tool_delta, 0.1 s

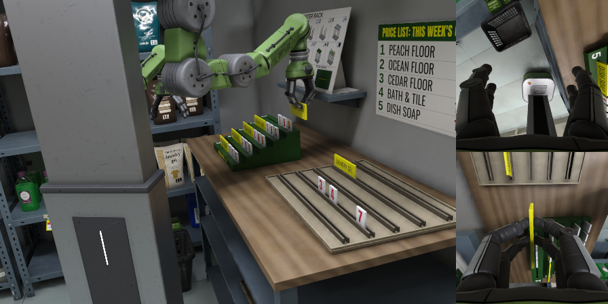R 231 272 1307, 1 100 -1, -97 1 -23, 0, tips 19 -8 145, 18 8 146, -18 8 146, -18 -8 146. L -287 336 1620, 0 100 0, 98 0 -20, 126, tips 18 74 147, 18 -74 147, -18 -74 147, -18 74 147. Base. Camera 503, -3 31 95, 100 9 0

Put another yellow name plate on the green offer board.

R446503485500499500499t500515492i500477487m500477487r500525486 L500500500500500500500 B500500500
